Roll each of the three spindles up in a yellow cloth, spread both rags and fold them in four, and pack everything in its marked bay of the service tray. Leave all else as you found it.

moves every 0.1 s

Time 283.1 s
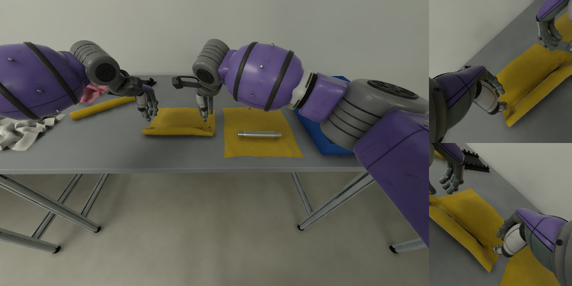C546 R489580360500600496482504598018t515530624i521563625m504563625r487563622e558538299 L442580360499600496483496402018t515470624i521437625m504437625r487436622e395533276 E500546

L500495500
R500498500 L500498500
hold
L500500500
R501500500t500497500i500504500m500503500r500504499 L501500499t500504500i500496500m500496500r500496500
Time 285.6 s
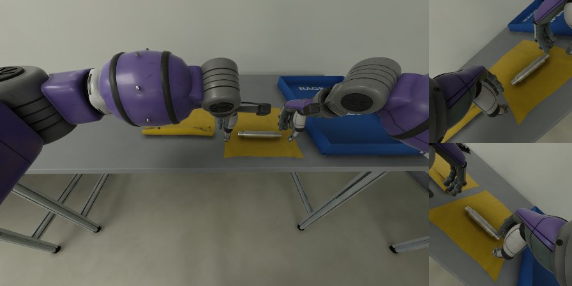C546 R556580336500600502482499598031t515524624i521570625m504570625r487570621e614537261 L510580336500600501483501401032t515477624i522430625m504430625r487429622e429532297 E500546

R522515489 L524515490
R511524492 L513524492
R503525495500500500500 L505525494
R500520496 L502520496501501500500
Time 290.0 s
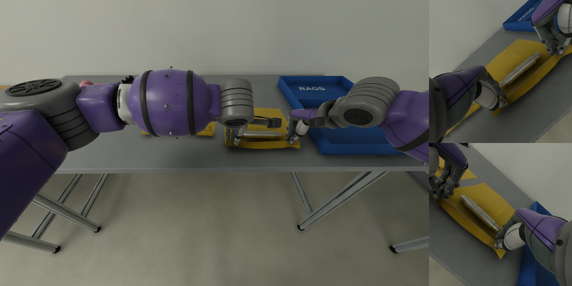C546 R560588337500600502482498598000t516539626i521551626m504548626r488547621e616538257 L516588337500600502483502402000t516464625i521451625m504452626r487453622e436537298 E500546

R500490508 L500489509499500500500
R500490511 L500491511
R500491512499500500500 L500493512e503492501
R500493512 L500493512
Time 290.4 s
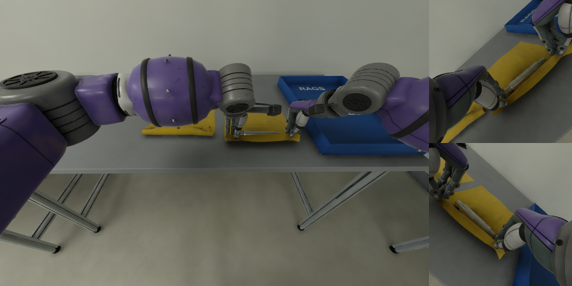C546 R560584342500600501482499598000t516539626i521551626m504548626r488547621e614538260 L516584341500600501483501401000t516464625i521451625m504452626r487453622e437534299 E500546

R500495510 L500494510499500500500
R500496507 L500496507
R501498504
L500499501
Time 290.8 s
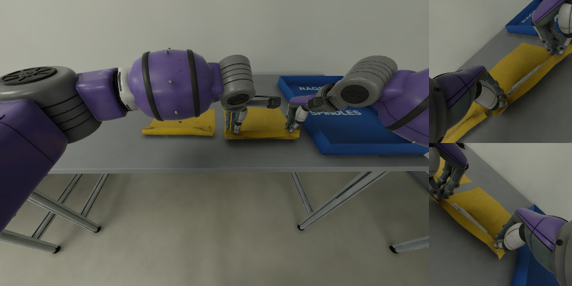C546 R560582345500600501482499598000t516539626i521551626m504548626r488547621e613538263 L516582344500600500483500401000t516464625i521451625m504452626r487453622e438533299 E500546

hold
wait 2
R500500503 L499501503
R500501506 L499501506
R500501510 L499502510
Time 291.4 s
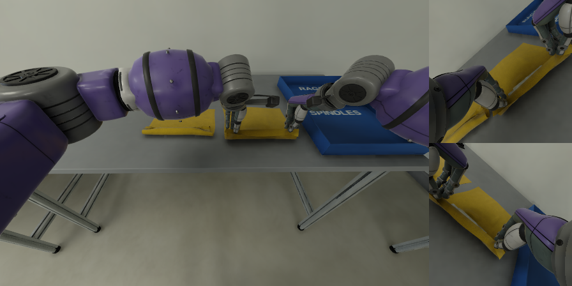C546 R560582346500600501482499598000t516539626i521551626m504548626r488547621e613538264 L516582346500600500483500401000t516464625i521451625m504452626r487453622e438533299 E500546

R501502512 L499502513
R501503513 L499503514
R500504513499500500500 L499503513
R501505512498500499500 L499505512499500500500
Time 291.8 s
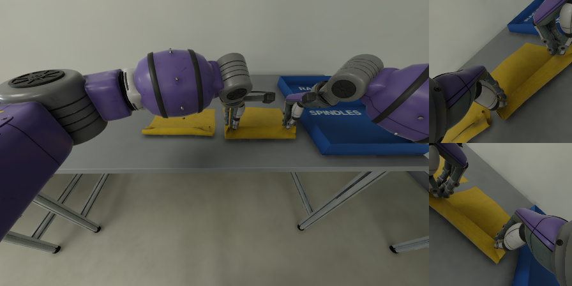C546 R560583352500600499482501598000t516539626i521551626m504548626r488547621e610539267 L515583351500600500483500401000t516464625i521451625m504454625r487453622e440534299 E500546

R501506512497500499500 L499507512498500500500
R501508511497500499500 L500508512497500501500
R500509511497500499500 L500509512497500501500
R500510510497500500500 L499510510497500501500
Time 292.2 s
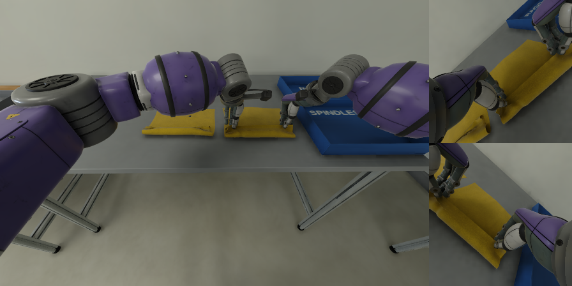C546 R560587356501600495482506598000t516539626i521551626m504548626r488547621e606540272 L516587356499600495483495402000t516464625i521451625m504454625r487453622e444536299 E500546

R500510509497500500500 L499511508497500500500
R500509507 L499510507497500500500
R501507504499500499500 L500507505
L500504502499500501500
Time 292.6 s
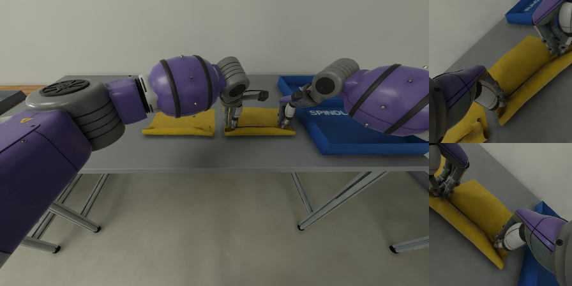C546 R560590359501600492482508598000t516539626i521551626m504548626r488547621e603541275 L515590358499600492483492402000t516464625i521451625m504454624r487453622e446538299 E500546

hold
R500500500
hold
Rr500501500
R501500501t500508497i499497499m500501498r499505501 L499500501t500492497i500501499m500497500r500496500
R501501502t500499499i500506500m500510500r500508500e499496502 L499500502t500500499i500493501m500489501r500492500
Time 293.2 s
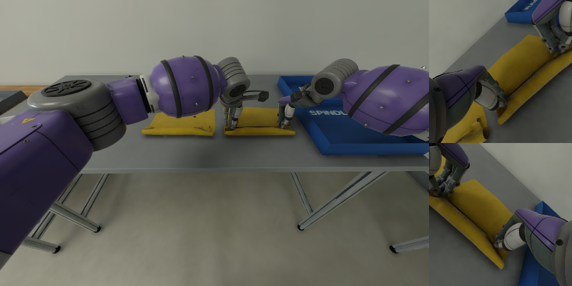C546 R560590359502600492482508598000t516539625i521551626m504548626r488548621e603541275 L515590359498600491483491402000t516464625i521450625m504454624r487453622e447538299 E500546

R500501503t499492499i500510500m500512499r500513500 L500500503t499505499i500484501m500483501r500482501
R500500503t499491499i500513500m500514500r501509500 Lt499509501i500487500r500488500
R499500502i500512500m500508500r500509500 L501500502t499507500i500492499r500492499
R500500502t500497500i500505499m500504500 Lt500503500i500499499
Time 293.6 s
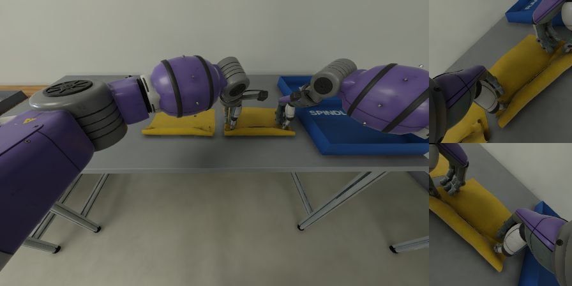C546 R560591360502600492482508598017t515531624i521563626m504563625r488560622e603540276 L515590360498600491483491402017t515469624i521436626m504437625r487438622e447538299 E500546

Ri500500499 L500500501
hold
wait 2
R500497500 L500497501501500500500
R500492501 L500493501
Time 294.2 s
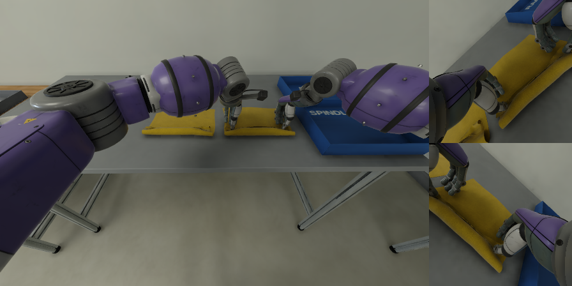C546 R560590360502600492482508598018t515530624i521563625m504564625r488563621e602540276 L515590360498600492483491402018t515470624i521437625m504437625r487437621e447538299 E500546

R501487501502500500500 L499487501502500499500e497491501
R501484501 L499483501502500499500e495490500
R501482501502500501500 L499482501502500500500e497491500
R501483501502500501500 L499484501502500500500e497491500
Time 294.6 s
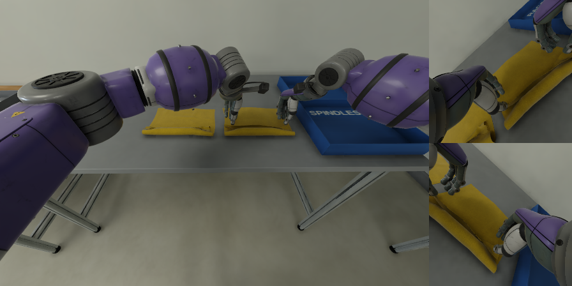C546 R560584361501600494482506598018t515530624i521563625m504564625r488563621e603538276 L515584361499600494483494402018t515470624i521437625m504437625r487437621e446534300 E500546

R502486501502500500500 L498486501502500500500
R501490501502500500500 L499490500
R500494501
hold
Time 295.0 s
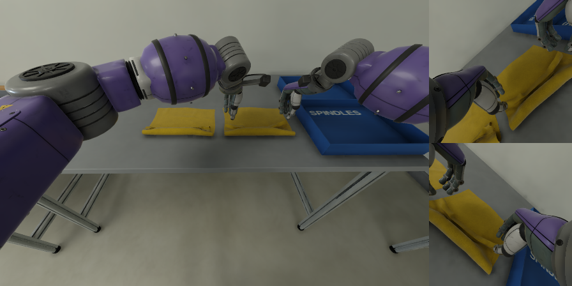C546 R561579361501600497482503598018t515530624i521563625m504564625r488563621e604537275 L514580361499600496483496402018t515470624i521437625m504437625r487437621e445532300 E500546

L500500500
hold
Li500499500
Lt514495500i501489502m500495502r500498501
Lt538477492i502462498m499472505r500487503
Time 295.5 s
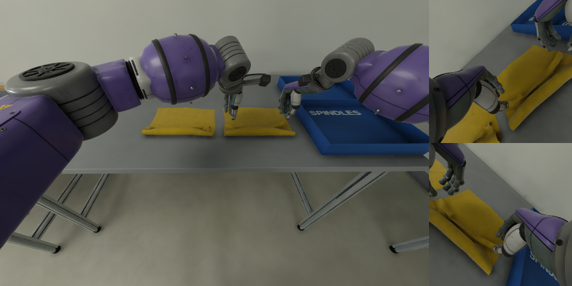C546 R561579361501600497482503598018t515530624i521563625m504564625r488563621e604537275 L514579361499600496483496402021t523468625i521430626m504434627r487435622e445532300 E500546

Lt549459477i504439486m499442498r497456500
Lt535446462i504439475m500430484r497440490
Lt504445456i503461477m501442474r496437474
Lt494466470i502482485m501472482
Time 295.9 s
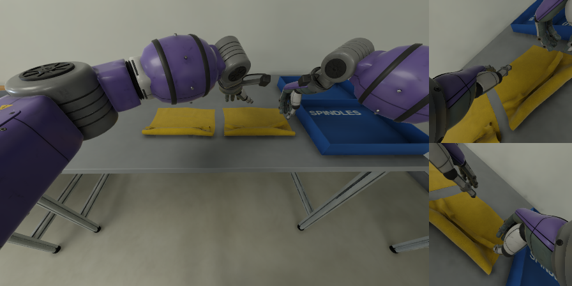C546 R561579361501600497482503598018t515530624i521563625m504564625r488563621e604537275 L514579361499600496483496402031t567405580i526363603m504356611r483366608e445532300 E500546

Lt487483487i501491491m501489491
Lt492495499m500494494r500494494
Ri500501500 Lt495498500
Rt515506500i501513502m500505502r500501501 Lm500496496
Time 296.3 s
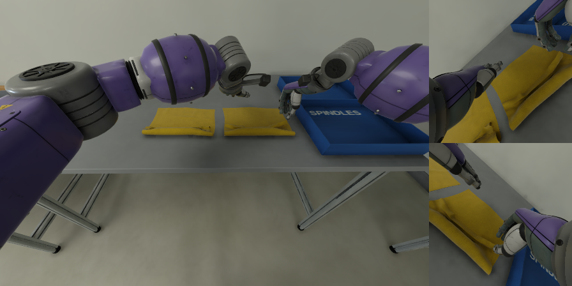C546 R561579361501600497482503598018t515530624i521564625m504564625r488563621e604537275 L514579361499600496483496402029t556396575i527356597m504348603r482355597e445532300 E500546

Rt538523492i502537499m499528505r499512503
Rt549541477i504561486m499560498r497542501
Rt535553461i505563472m500571484r496567485
Rt504554457m501557474r496563475
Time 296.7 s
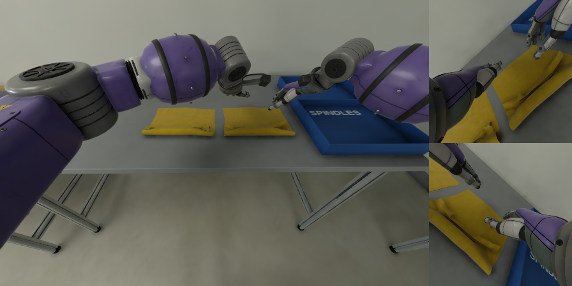C546 R561579361501600497482503598039t567568604i525624614m503621626r485605623e604537275 L514580361499600496483496402030t556396575i527356597m504346602r482355597e445532300 E500546

Rt492535471m501530479r498538476
Rt490516487i500505494m501512489r499515487
Rt492505499i500503496m500506494r500506494
R500501499t496502499 L499500500501500500500
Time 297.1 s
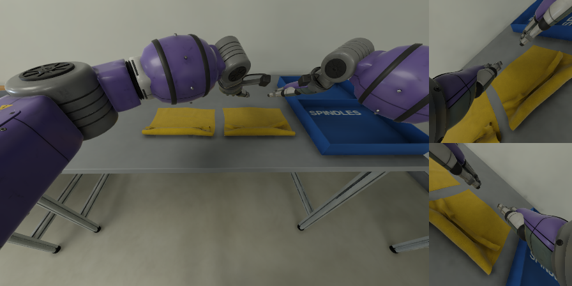C546 R561579361501600497482503598029t557603575i527643597m504653603r482645598e604537275 L514579361499600496483496402030t556396575i527356597m504346602r482355597e445532300 E500546

R497502496501500501500t497501500r500501499 L494501497502500499500
R494503493503500501500t499501499 L488503493503500498500
R491504488505500502500 L480505488505500498500
R488506485506500502500 L474506485506500498500
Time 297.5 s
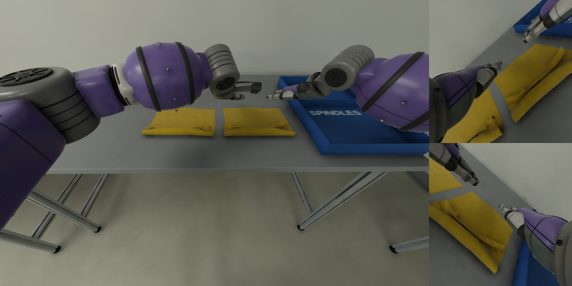C546 R558581359499600501482499598029t556604574i527643596m504654602r483645598e606538272 L510580358501600501483501401030t556396575i527356597m504346602r483355597e437533299 E500546

R487507482507500503500 L471507483507501497500
R487507483507500503500 L472507483506501497500e461506488
R487507483507500503500 L471508483506500498500e462505486
R486507483507499503500 L471508483507500498500e464506484
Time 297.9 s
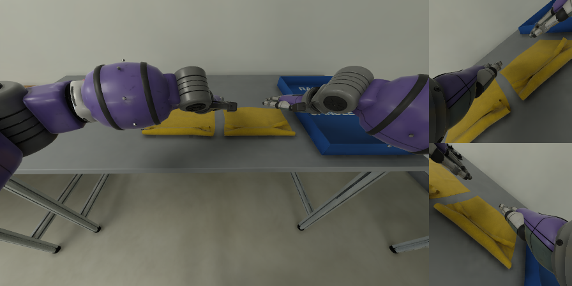C546 R552584351495599513482486597029t555604574i527643596m504654602r483645598e610541266 L496584351505599513483514402030t556396575i527356597m504346602r483355597e420536294 E500546

R486507482507499503500 L471508482507501497500
R487507483507500503500 L472507483506501497500
R487508483507500503500 L472508483506500498500
R487508483507499503500 L471507484507500498500
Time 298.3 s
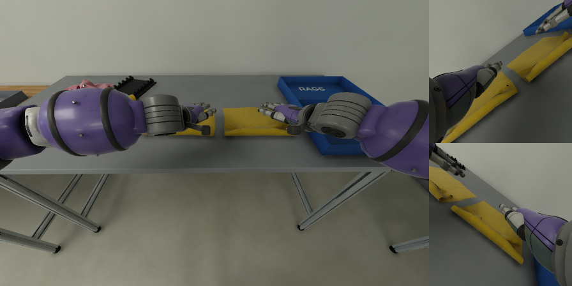C546 R546587344490597523483475595029t555604574i527643596m504654602r483645598e613544261 L484587344509597523483525405030t556396575i527356597m504346602r483355597e405540285 E500546

R487508483507499503500 L471507483507500497500
R487507483507500502500 L471508483506501497500
R486507483506500502500 L472508483506501497500e473504471
R486509483507500503500 L472509484507500497500
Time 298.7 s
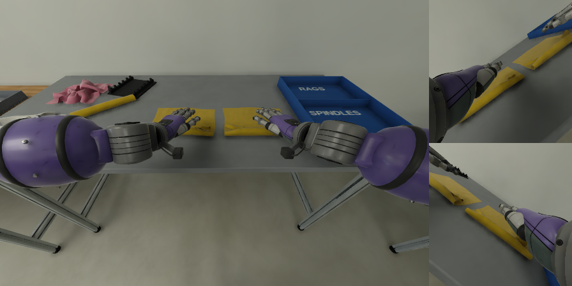C546 R541589338488594532483466593029t555604574i527643596m504654602r483645598e614548257 L474589338513594532483534407030t556396575i527356597m504346602r483355597e393544273 E500546

R489512485507500503500 L476511486507500498500
R491516489508500502500 L481516490508500498500
R494524495509500502500e498516494 L490524495509500498500
R497529499509500502500 L497530499509499498500
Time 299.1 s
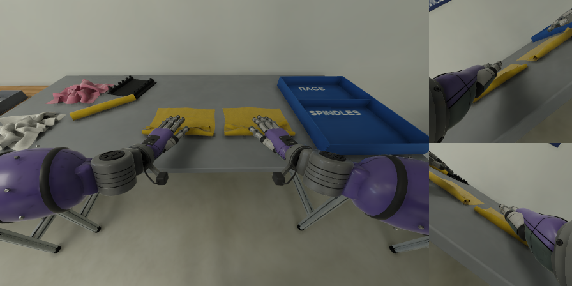C546 R537596334484589543485455588029t555604574i527643596m504654602r483645598e614554254 L466596334516589543484545412030t556396575i527356597m504346602r483355597e386549262 E500546

R499526501507500502500 L501527500507499498500
R499520500505500501500 L501520500505500499500
R500510500503500501500 L501510500503500499500
R500504500
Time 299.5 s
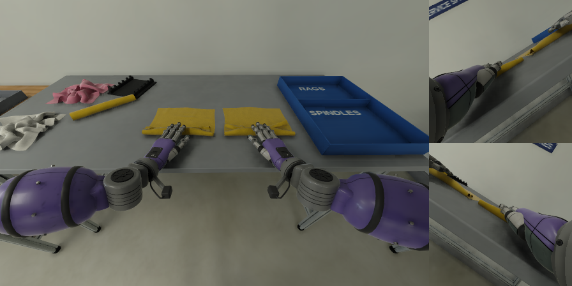C546 R537604334482585550486447584029t555604574i527643596m504654602r483645598e613560252 L466604334518585550486553416030t556396575i527356597m504346602r483355597e387556260 E500546

hold
hold
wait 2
R500502500 L500502501
R500504501 L500504501
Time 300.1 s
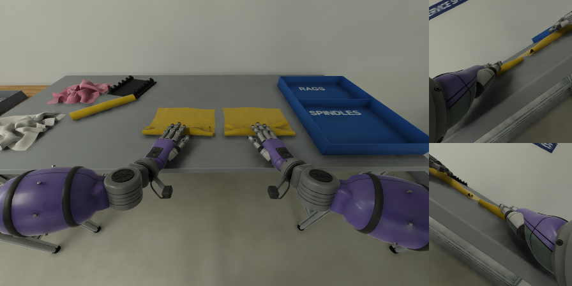C546 R537605334482585550486447584029t555604574i527643596m504654602r482645597e613560252 L466605334518585550486553416030t556396575i527356597m504346602r483355597e387556260 E500546

R500505501 L500505500
R500504500 L500505500
Le501499502
R500502500r500498502 Lr500503503
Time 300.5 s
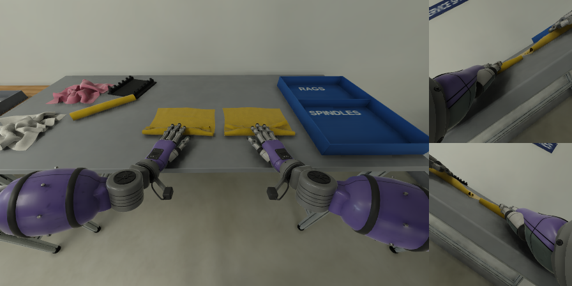C546 R537606334482584551486447584029t555604574i527643596m504654602r482647595e612561252 L466606334518584551486553417030t556396575i527356596m504346601r483353595e388557261 E500546

Rr500497503
Lm500501501
Rr500496504 Lr499505505
Lr499505506
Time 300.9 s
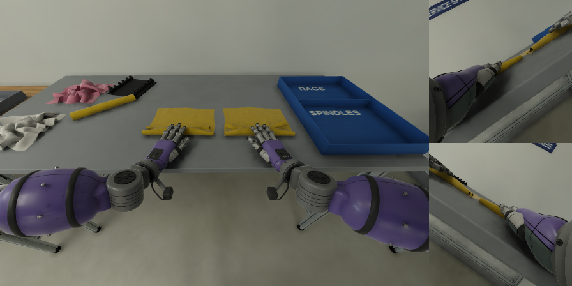C546 R537606334482584551486447584029t555604574i527644596m504654602r482646595e612561252 L466606334518584551486553417030t556396575i527356596m504346601r483353594e388556261 E500546

Rr500496505
Lr500506507
hold
Rr500495506 Lr500506507
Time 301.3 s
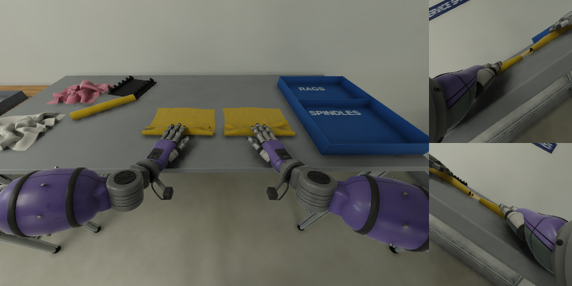C546 R537606334482584551486447583029t555604574i527644596m504654602r482646596e612561252 L466606334518584551486553417030t556396575i527356596m504346602r482354595e388556261 E500546

Lr500506507
L500502499r501507508
Rr500495506
Rr500494506
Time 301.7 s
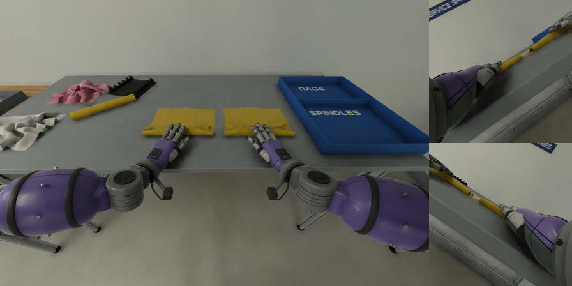C546 R537606334482584551486447583029t555604574i527644596m504654602r482646596e612561252 L466606334518584551486554417030t556396575i527356596m504347602r482354596e388556261 E500546

Lr501508508
R500502500499500500500
Rr501494506 Lr501508508
hold
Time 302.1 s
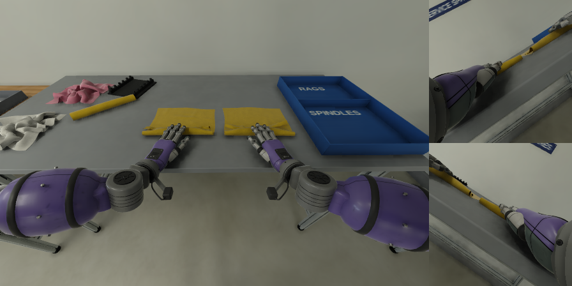C546 R537606334482584551486446583029t555604574i527644596m504654602r482645597e612561252 L466606334518584551486554417030t556396575i527356596m504347602r482355597e388556261 E500546

Rr501494507
Lr501507508
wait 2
Lr501508508
R500503501 L500503501
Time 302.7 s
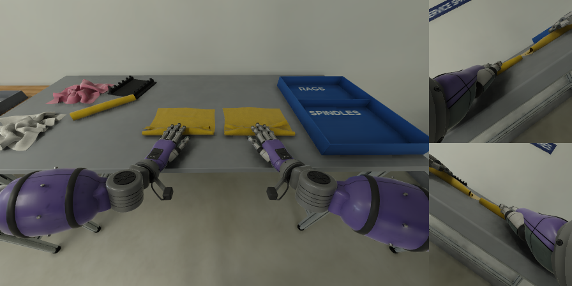C546 R537606334482584551486446583029t555604574i527644596m504654602r482645597e612561252 L466606334518584551486554417030t556396575i527356596m504347602r482355597e388556261 E500546

R500503504 L500503504
R500503508 L500503508
R500503512 L500503512
R500503515 L500504515
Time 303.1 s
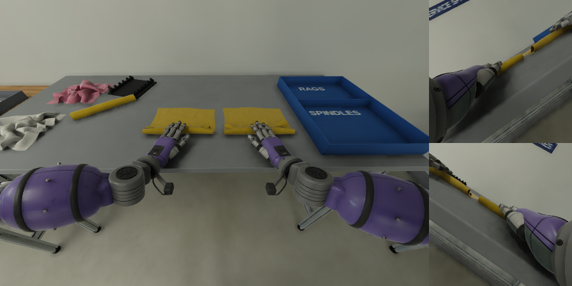C546 R537606338482584551486446583029t555604574i527644596m504654602r483644598e612562254 L466606338518584551486554417030t556396575i527356596m504347602r483356599e388556262 E500546

R499502516 L501503516
R500502516 L500503516r500506506
R500503516e495499510 L500503516r500505505
R500503516r500496504e495499510 L501503515r500504504
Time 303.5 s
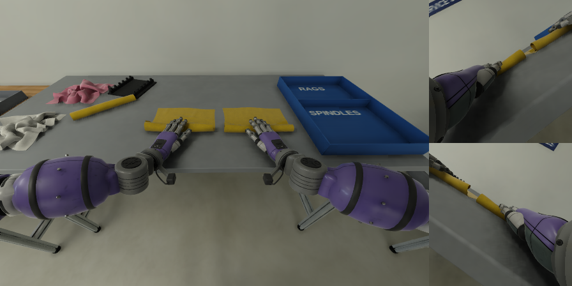C546 R537606345482584551486446583029t555604574i527644596m504654602r483643600e609562257 L466606344518584551486553417030t556396575i527356596m504347602r483358601e390557265 E500546

R500503515r500497503e495500509 L500503515r500503504
R500503516r499498502e494501509 L500503517r499502502
R500503516e494501509 L500503517r499502502
R500503516r499499501e494500509 L500503516r499501502
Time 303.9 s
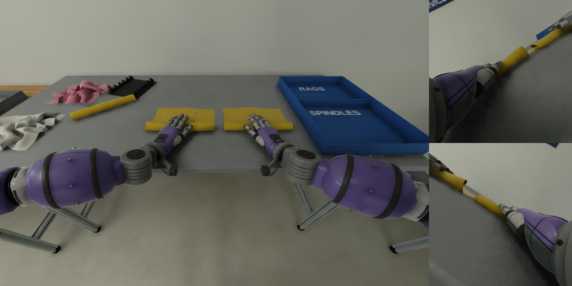C546 R537606351483584551486447583029t555604574i527644596m504654602r483643600e607562261 L466606351518584551486553417030t556396574i527356596m504347602r483359601e393557268 E500546

R500502516 L500503516r499500500
R500502514r499500500 L500503514r499500500
R500502512 L500505511r500504504e505498507
R500502508r499501500 L500506507t499500500r500504504
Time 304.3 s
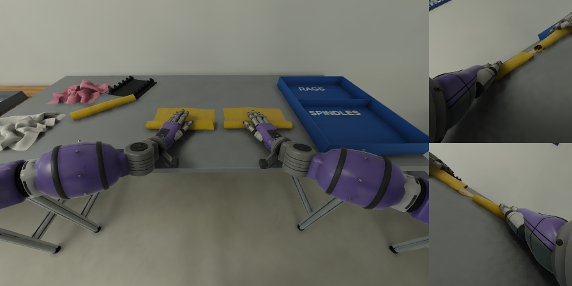C546 R536607356482584551486447583029t556605573i527644596m504654602r482643599e605562264 L466605356518584551486554417029t556396574i527356596m504347602r482358602e395556271 E500546

R500502505r499501500 L500506504t499500501r500500499
Rt500499502
Rr500498502
Lr499498497
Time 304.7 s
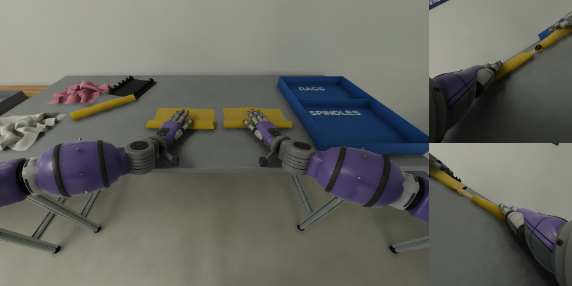C546 R536606357482584551486446583029t556604574i527644596m504654602r481645597e605562265 L466606357518584551486554417029t555396574i527356596m504347602r483358602e395556271 E500546

Rr501495505 Lr499498496
Rt500499501r501499500 Lr499498496
Rr501500499 Lr499498496
Rr500501497 Lt500501502r500498495
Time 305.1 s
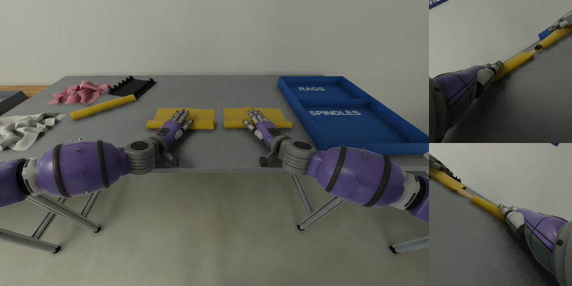C546 R537606357482584551486446583030t556603575i527644596m504654602r482644599e605562265 L467606357518584551486554417029t555396574i527356596m504347602r482356600e395556271 E500546

Rr500501497 Lr499497494
Rt499501500r500500497 Lr499496492
Rr500500497 Lr500499498
Rr500500497 Lr501500502
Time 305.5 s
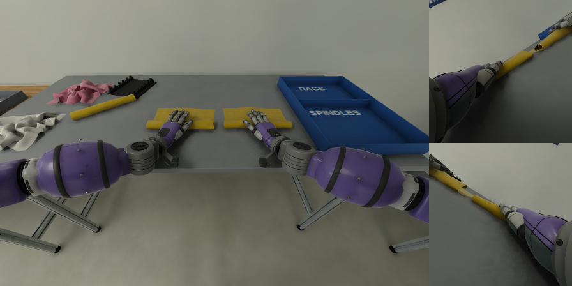C546 R536606357482584551486447583029t556605573i527644596m504654602r482644597e605562264 L467606357519584551486553417029t556396573i527356596m504347602r482353593e395556271 E500546

Rr500501500 Lr501500502
Rt500499502r500499503 Lr500502504
Lt499502503r500502502
Rr500500501 Lr500502502
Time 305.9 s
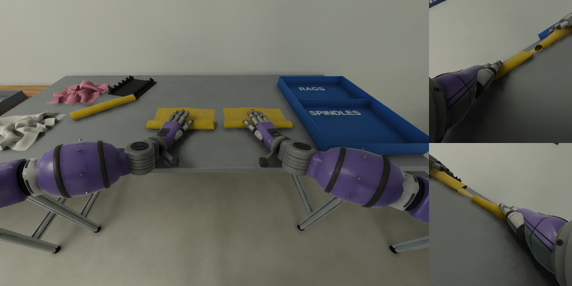C546 R536606357482584551486447583029t556604573i527644596m504654602r482643599e605562264 L467606357519584551486553417029t555396573i527356596m504347602r482355597e395556271 E500546

Rt501498502r500501499
Rr500501499
Rt499499502 Lt499501504
Lt500501504
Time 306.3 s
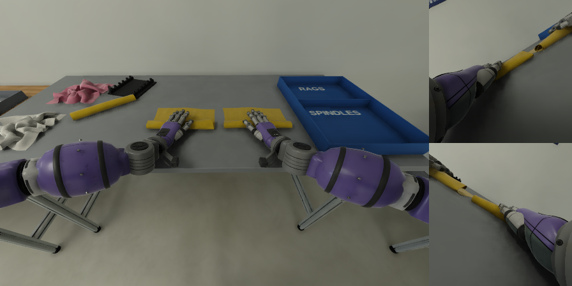C546 R536606357482584551486447583029t556604574i527644596m504654602r482645597e605562264 L467606357519584551486553417029t556396574i527356596m504347602r482355597e395556271 E500546

Lt499501503
Rt498499503 Lt499502503
Rt499499503
hold
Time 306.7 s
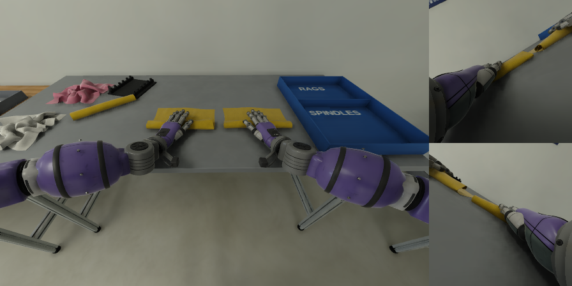C546 R536606357482584551486447583030t556604574i527644596m504654602r482645597e605562264 L467606357519584551486553417029t556396574i527356596m504347602r482355597e395556271 E500546

hold
Lt499501503
Rt500498502
Rt501498502
Rt499499502 Lt499502503
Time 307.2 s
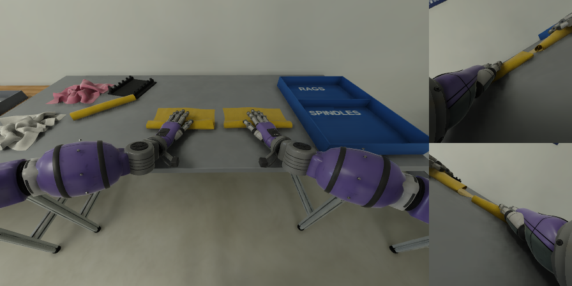C546 R536606357481584551486447583030t556604574i527644596m504654602r482645597e605562264 L467606357519584551486553417029t556396575i527356596m504347602r482355597e395556271 E500546

hold
hold
Lt499501503
Lt501502502
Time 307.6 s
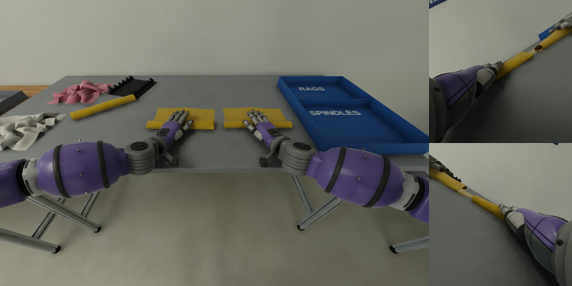C546 R536606357481584551486447583030t556604574i527644596m504654602r482645597e605562264 L467606357519584551486553417030t556397575i527356596m504347602r482355597e395556271 E500546

Lt498501502
hold
Lt497501503
Lt496500503
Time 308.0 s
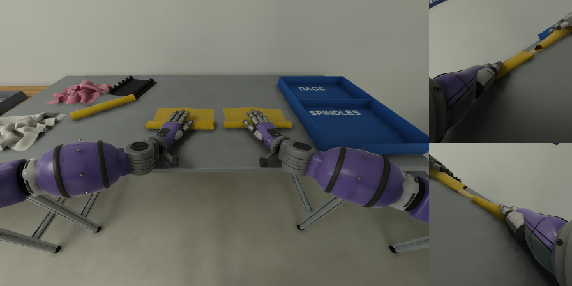C546 R536606357481584551486447583030t556604574i527644596m504654602r482645597e605562264 L467606357519584551486553417030t555396574i527356596m504347602r482355597e395556271 E500546

Rt498499503 Lt495500503
Lt494500503
hold
hold
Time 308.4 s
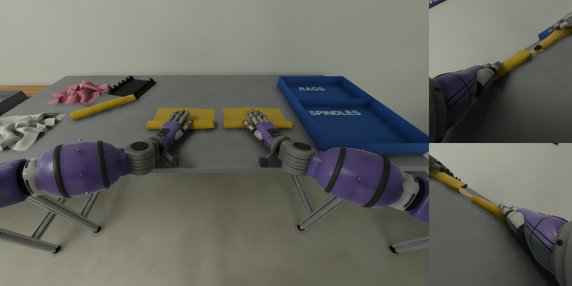C546 R536606357481584551486447583030t556604575i527644596m504654602r482645597e605562264 L467606357519584551486553417029t552395574i527356596m504347602r482355597e395556271 E500546

hold
hold
R501500500 L499501501
R501496500 L499497501
R501491500t498500502 L498492500
